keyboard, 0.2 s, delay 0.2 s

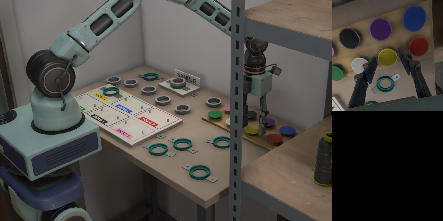R 234 834 1467, 0 100 -1, 66 -1 -75, 61. Base. Camera 876, -2 47 88, 100 5 0

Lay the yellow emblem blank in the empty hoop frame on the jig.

> x13
